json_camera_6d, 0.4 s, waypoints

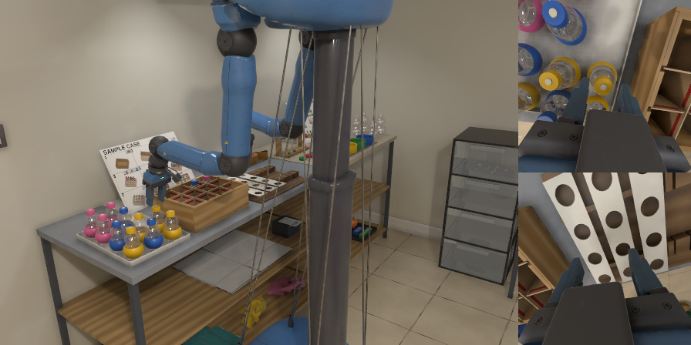R -77 -53 2035, 3 95 32, 74 -23 63, 68. L -388 102 1624, -18 87 46, 61 -27 74, 44. Base. Camera 740, -3 -95 -32
{"right": {"position": [-0.077, -0.053, 2.035], "rotation": [-0.675, -0.218, 0.705, 0.738, -0.232, 0.634], "gripper": 0.068}, "left": {"position": [-0.388, 0.102, 1.624], "rotation": [-0.772, -0.414, 0.482, 0.610, -0.272, 0.744], "gripper": 0.044}, "base": [0.000, 0.000, 0.000]}

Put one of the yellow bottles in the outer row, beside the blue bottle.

{"right": {"position": [-0.077, -0.053, 2.035], "rotation": [-0.675, -0.218, 0.705, 0.738, -0.232, 0.634], "gripper": 0.068}, "left": {"position": [-0.387, 0.128, 1.633], "rotation": [-0.772, -0.407, 0.487, 0.610, -0.261, 0.748], "gripper": 0.044}, "base": [0.000, 0.000, 0.000]}
